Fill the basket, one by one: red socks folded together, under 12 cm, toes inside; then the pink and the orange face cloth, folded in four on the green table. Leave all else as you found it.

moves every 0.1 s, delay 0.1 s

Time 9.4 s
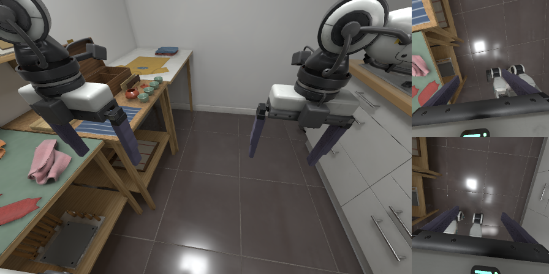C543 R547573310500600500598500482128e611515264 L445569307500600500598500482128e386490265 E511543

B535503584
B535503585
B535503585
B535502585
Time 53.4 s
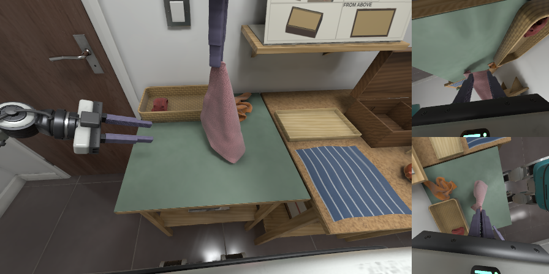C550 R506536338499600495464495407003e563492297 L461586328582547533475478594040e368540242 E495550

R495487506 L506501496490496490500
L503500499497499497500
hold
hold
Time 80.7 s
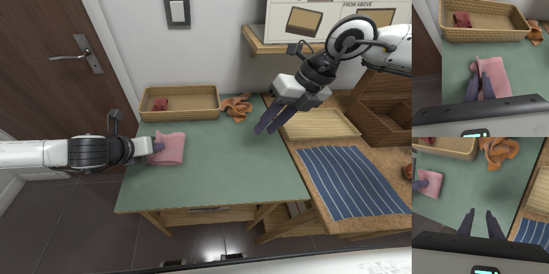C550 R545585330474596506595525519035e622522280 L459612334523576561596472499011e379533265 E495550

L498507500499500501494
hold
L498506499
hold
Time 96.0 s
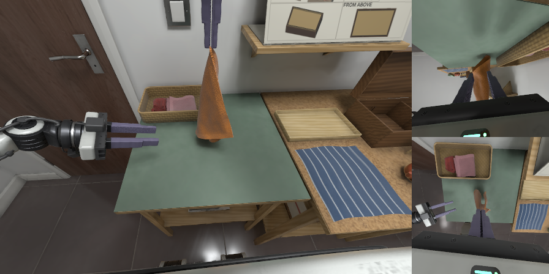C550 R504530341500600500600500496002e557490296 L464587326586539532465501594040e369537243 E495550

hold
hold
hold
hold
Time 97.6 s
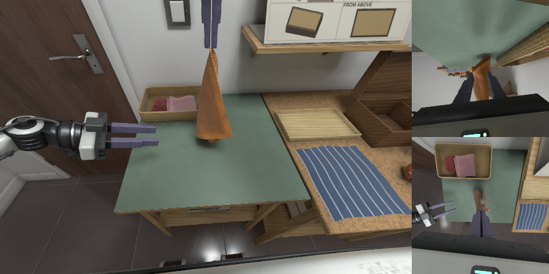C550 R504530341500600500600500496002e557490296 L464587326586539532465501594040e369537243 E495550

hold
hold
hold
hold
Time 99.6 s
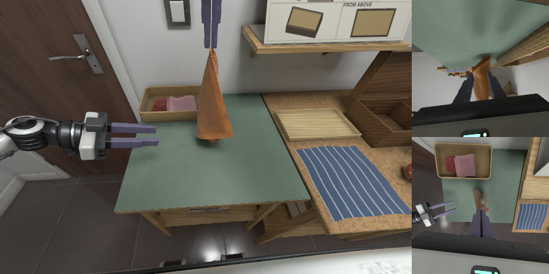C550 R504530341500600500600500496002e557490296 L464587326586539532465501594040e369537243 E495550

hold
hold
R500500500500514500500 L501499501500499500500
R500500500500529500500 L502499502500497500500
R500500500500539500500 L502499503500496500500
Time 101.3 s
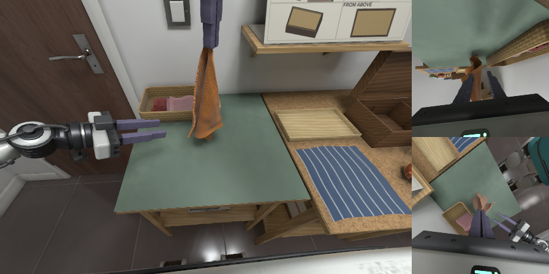C550 R504530341500600499434499425002e556484292 L467585332577539550446499584040e369534244 E495550

R500500500500507500500
hold
hold
hold
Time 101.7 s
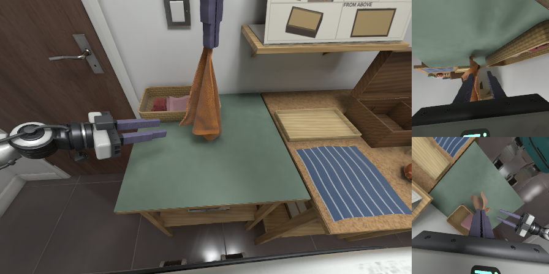C550 R504530341500600499426499433002e556484292 L467585332577539551445500584040e369534244 E495550

hold
hold
hold
hold
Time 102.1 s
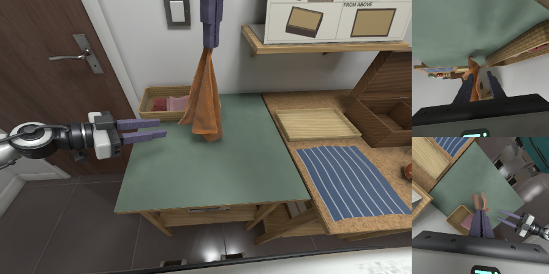C550 R504530341500600499426499433002e556484292 L467585332577539551445500584040e369534244 E495550

hold
hold
hold
hold
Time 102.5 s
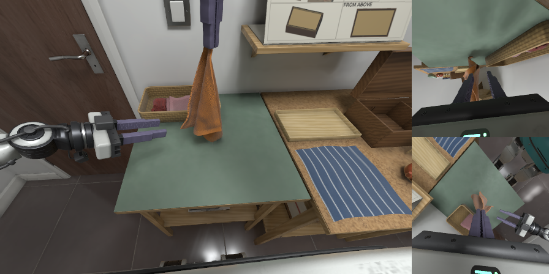C550 R504530341500600499426499433002e556484292 L467585332577539551445500584040e369534244 E495550

hold
hold
hold
hold
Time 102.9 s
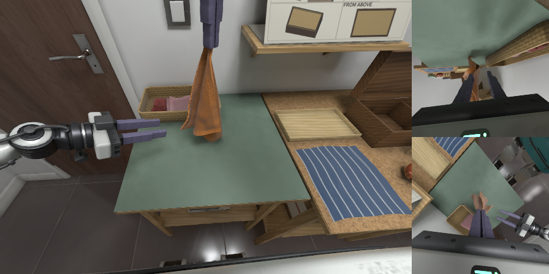C550 R504530341500600499426499433002e556484292 L467585332577539551445500584040e369534244 E495550

hold
hold
hold
hold
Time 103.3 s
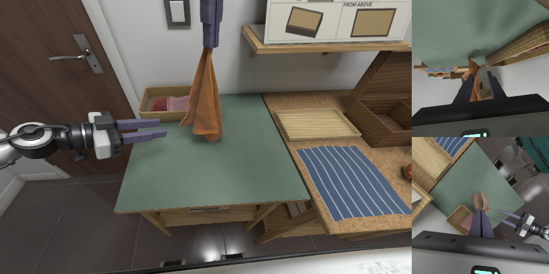C550 R504530341500600499426499433002e556484292 L467585332577539551445500584040e369534244 E495550

hold
hold
hold
hold
hold
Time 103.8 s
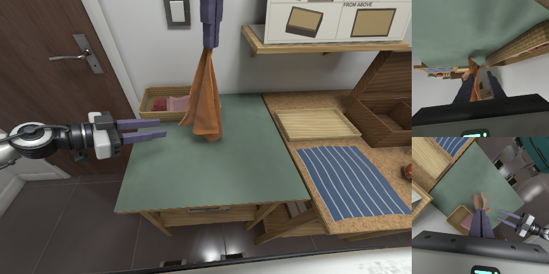C550 R504530341500600499426499433002e556484292 L467585332577539551445500584040e369534244 E495550

hold
hold
hold
hold
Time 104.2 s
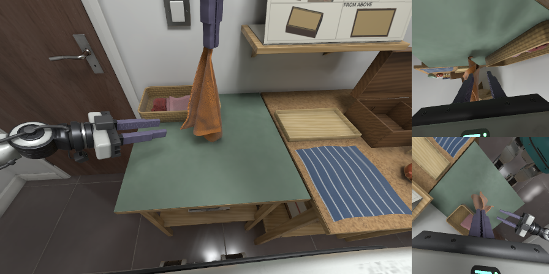C550 R504530341500600499426499433002e556484292 L467585332577539551445500584040e369534244 E495550

hold
L505499497498498503500
L510497494496496505500
L511496493496495505500
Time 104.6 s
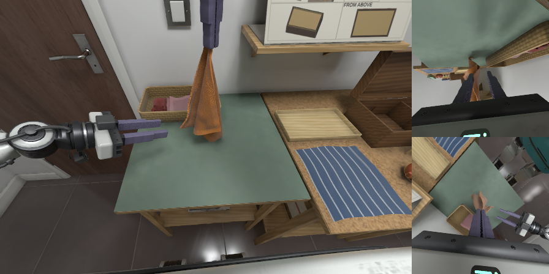C550 R504530340500600499426499433002e556484292 L469584331575542551443500582040e369531246 E495550

L509496494496496504500
L507496497497496503500e515465514
L506498498498496504500e513475511
L506499499498496504500e510483509
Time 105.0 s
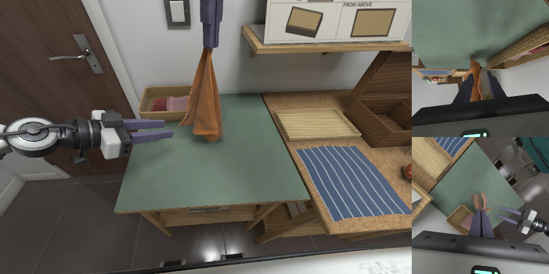C550 R504530341500600499426499433002e556484292 L473583329569548554438501578040e375513253 E495550

L507500498497496504500e509488508
L508500497496496504500e511487509
L509500497497497504500e512484510
L513501503498497503500e515486516
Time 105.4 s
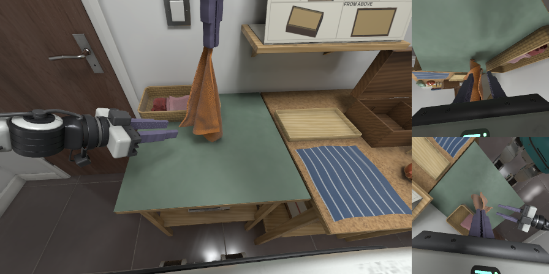C550 R504530341500600499426499433002e555484292 L475582329563554556434500575040e380506256 E495550

L517503510e521492523
L519504514499499500500e519498523
L517504514e515503519
L510502509e510503512
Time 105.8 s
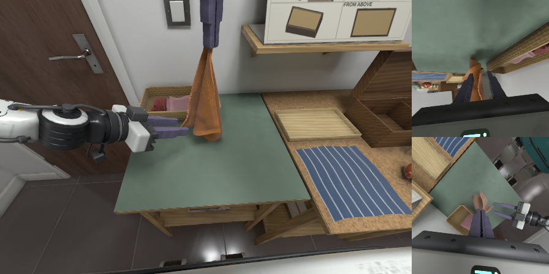C550 R504530341500600499426499433002e555484291 L483584333560557556432500573040e387502265 E495550

L503500503e503501504
Le499501500
R500500500 L500500500500500500480
L500500500
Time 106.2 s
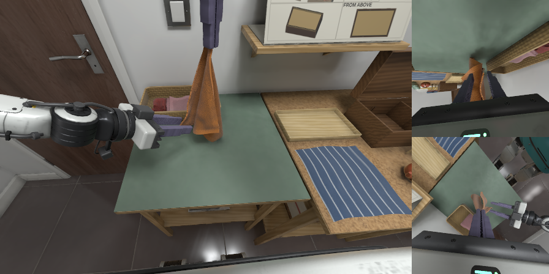C550 R504530341500600499426499433002e556484292 L485584334560557556431500573040e390503268 E495550

hold
hold
L500500500500500500480
hold
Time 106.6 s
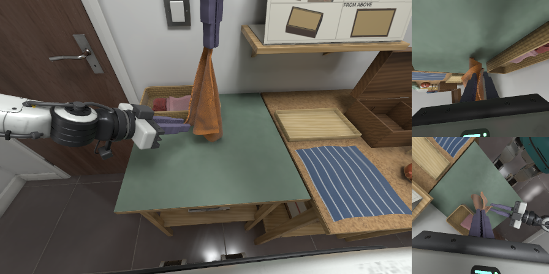C550 R504530341500600499426499433002e556484292 L485584334560557556432500573010e390502268 E495550

hold
hold
hold
hold
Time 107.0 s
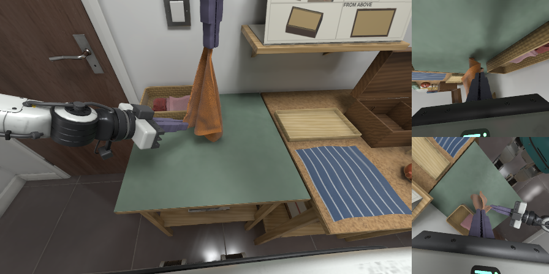C550 R504530341500600499426499433002e556484292 L485584334560557556431500573003e390502268 E495550

hold
hold
hold
hold
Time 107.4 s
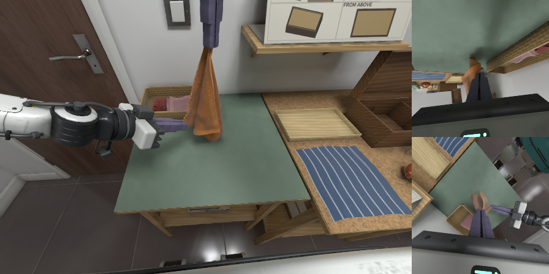C550 R504530341500600499426499433002e556484292 L485584334560557556432500573003e390502268 E495550

hold
hold
R500503503502497502500 L493494503500502494500
R501506506504493504500e515497498 L484486506500504489500
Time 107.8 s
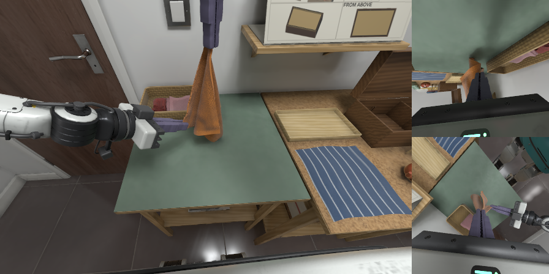C550 R504530341500600499427499432002e555484292 L485584334561557556432501573003e390502268 E495550

R501509509507488506500 L473478509502508490500
R501512512509484508500 L467473511504511495500
R502513513511482508500 L467473512506512502500
R502514514512482508500 L471475513507511510500
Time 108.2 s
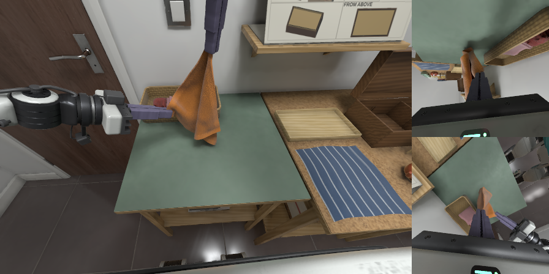C550 R504534345489599510442502419002e566484291 L472573339573547549442504581003e379508257 E495550

R502514513512482507500 L474477513506510516500e511470495
R502514513512483506500 L476480513505509519500e513473498
R501513512512484506500 L479483513504507522500e516473501
R501512511511486505500 L483485513504506523500e521472503
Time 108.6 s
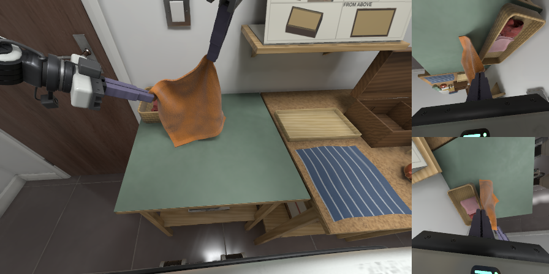C550 R505541351475594523465513407002e580487292 L461564344567560543456485589003e382497253 E495550

R502511510511487504500 L486486512503505524500e525471505
R502510510511488503500 L487487511502504524500e526473506
R501509509510489503500 L488487510502502524500e527475506
R501509508510490502500 L488487510502501524500e528479506
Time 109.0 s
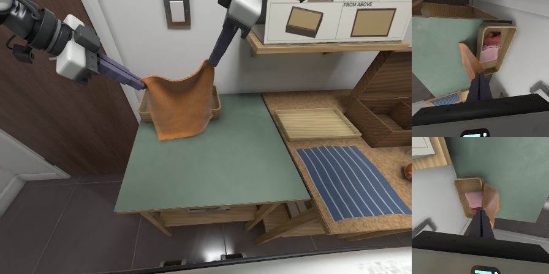C550 R505546356464587533482528406002e591493292 L454558349544579542472468590003e392486255 E495550

R501508508510490502500 L489486510503501524500e528482507
R501508508510491502500 L489487509502500523500e527485508
R501507507509492501500 L491489508502499520500e523489508
R501506506507494501500 L493492506502499516500e517494507
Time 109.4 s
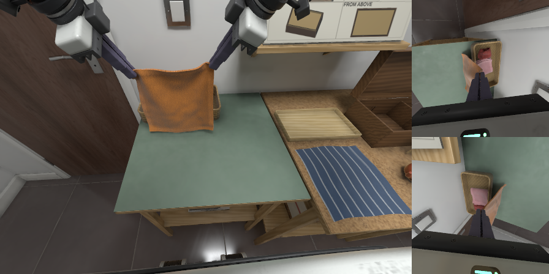C550 R506549359456581540494541409002e597498291 L449552354514589544485458590002e403477258 E495550

L496496504501500509500
R500501501501499500500
hold
R500500500
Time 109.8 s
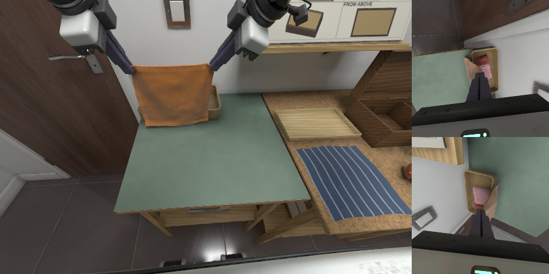C550 R506550360454578541498546411002e600500291 L448550355504589545489456589002e408476261 E495550

hold
hold
hold
hold
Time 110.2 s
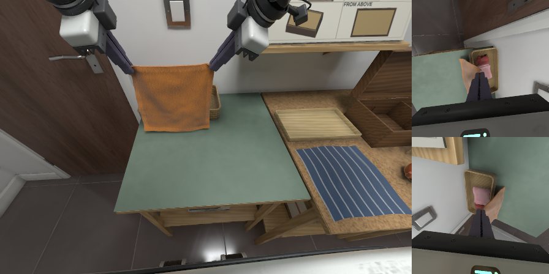C550 R506550360454578541498545411002e600500291 L448550355504589545489456589002e408476261 E495550

hold
hold
hold
hold
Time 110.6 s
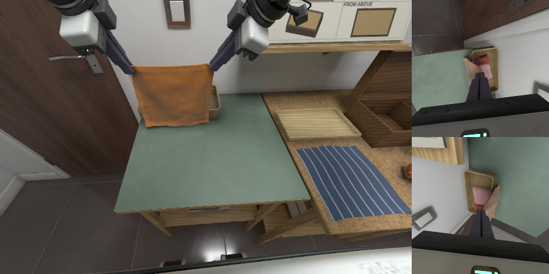C550 R506550360454578541498545411002e600500291 L448550355504589545489456589002e408476261 E495550

hold
hold
hold
hold
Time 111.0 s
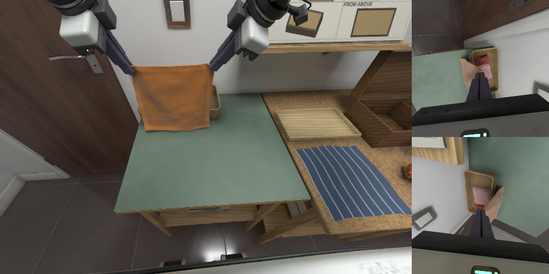C550 R506550360454578541498545411002e600500291 L448550355504589545489456589002e408476261 E495550

hold
hold
hold
hold
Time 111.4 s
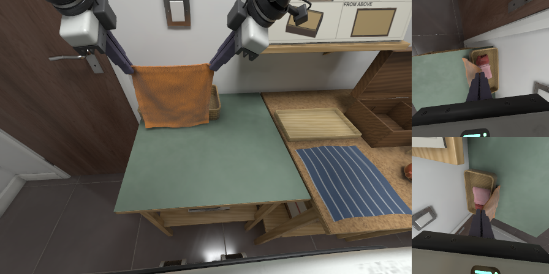C550 R506550360454578541498545411002e600500291 L448550355504589545489456589002e408476261 E495550

hold
hold
hold
hold
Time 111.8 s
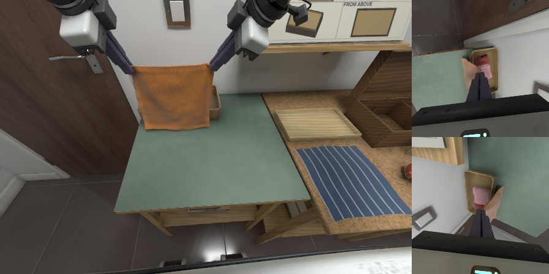C550 R506550360454578541498545411002e600500291 L448550355504589545489456589002e408476261 E495550

hold
hold
hold
hold
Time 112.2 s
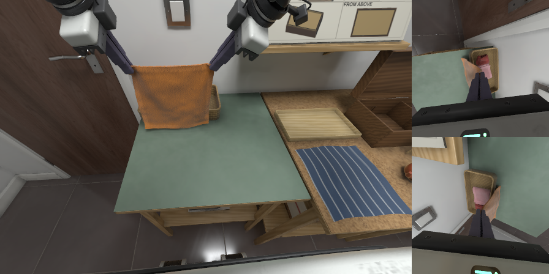C550 R506550360454578541498545411002e600500291 L448550355504589545489456589002e408476261 E495550

hold
hold
hold
hold
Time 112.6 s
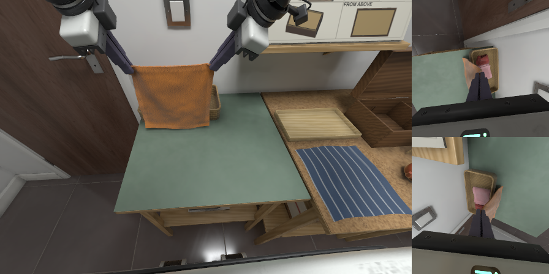C550 R506550360454578541498545411002e600500291 L448550355504589545489456589002e408476261 E495550

hold
hold
hold
hold
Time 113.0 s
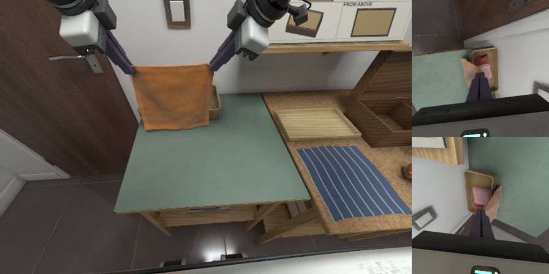C550 R506550360454578541498545411002e600500291 L448550355504589545489456589002e408476261 E495550

hold
hold
hold
hold
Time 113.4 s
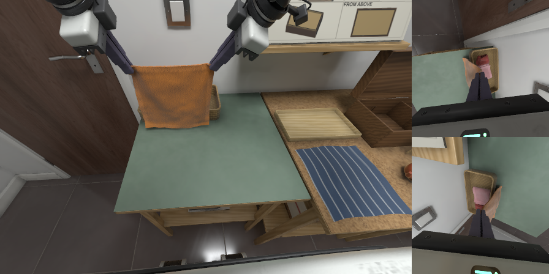C550 R506550360454578541498545411002e600500291 L448550355504589545489456589002e408476261 E495550

hold
hold
hold
hold
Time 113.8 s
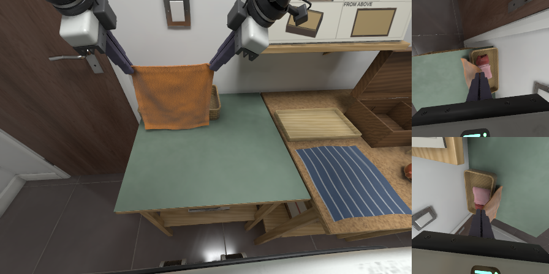C550 R506550360454578541498545411002e600500291 L448550355504589545489456589002e408476261 E495550

hold
hold
R501507487498500499500 L501507487499500500500e490504497
R503515474496499499500 L502516473497500500500e480509495
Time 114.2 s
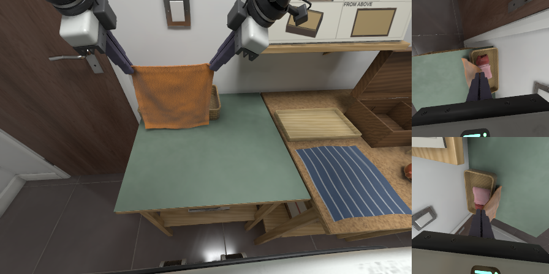C550 R506550360454578541498545411002e600500291 L448550355504589545489456589002e408476261 E495550

R503520465494498499500 L503522465495501500500e475514495
R503525462493498499500 L504525462494501499500e473519497
R503531461494498499500 L503530462494500499500e472524499
R504534461494498499500 L503534463495500500500e474528502
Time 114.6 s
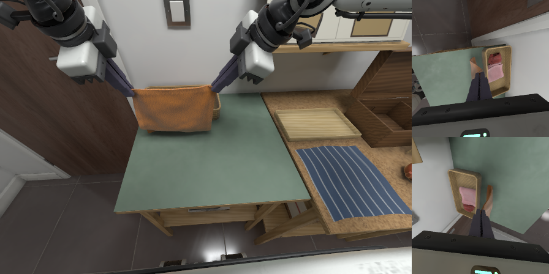C550 R507561344454582533500538407002e604501288 L449561339505592538489462592002e398482258 E495550

R504536462494499499500 L503536464495501500500e480525503
R503537463495499500500 L503537465495501500500e484522503
R503537463495499500500 L503537465495500500500e486521503
R504537463495498499500 L503537465495500499500e491517502
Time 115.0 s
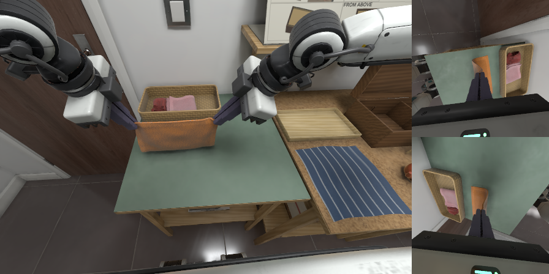C550 R509577327454585526502530405002e609505286 L451577323505595532490468594002e389493259 E495550

R504537463495498499500 L503537466494501499500e491518503
R503537463495499499500 L503537465494501500500e491522506
R503537463495499499500 L503537465495500500500e492520506
R503535464496499499500 L503535466496500499500e494524506
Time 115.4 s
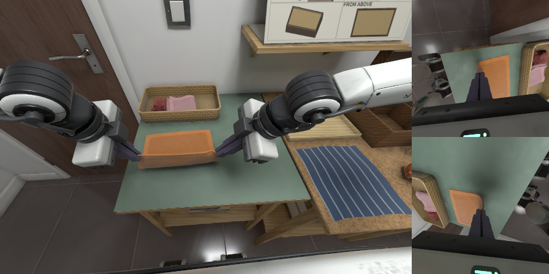C550 R511593311455587520504524403002e611509287 L452594307506597525490476596002e384501261 E495550

R503529468497499500500 L503529470497500500500e494523506
R502524473498499500500 L502523474498500500500e497515504
R502520476 L502519475e496513502
R502516478 L502517477e495519502
